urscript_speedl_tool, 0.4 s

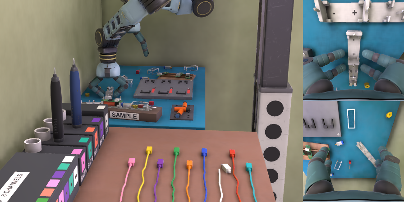R -87 412 1971, 0 100 0, -100 0 9, 112, tips 19 -66 131, 19 66 131, -19 66 131, -19 -66 131. L -153 530 1731, 0 100 0, -100 0 -3, 32, tips 19 24 109, 19 -24 109, -19 -24 109, -19 24 109. Base. Camera 526, 0 30 95, 100 0 0

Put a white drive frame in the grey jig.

speedl(in_tool([0.000, 0.000, 0.000, 0.00, 0.00, 0.00]), a=5) # right
rq_move(0) # right
set_thumb([0.000, 0.000, 0.000]) # right
set_index([0.000, 0.000, 0.000]) # right
set_middle([0.000, 0.000, 0.000]) # right
set_ring([0.000, 0.000, 0.000]) # right
speedl(in_tool([-0.001, -0.001, 0.005, 0.00, 0.00, 0.00]), a=5) # left
rq_move(187) # left
set_thumb([0.000, -0.006, -0.002]) # left
set_index([0.000, 0.005, -0.001]) # left
set_middle([0.000, 0.005, -0.001]) # left
set_ring([0.000, -0.008, 0.001]) # left
set_base([0.000, 0.000, 0.000])
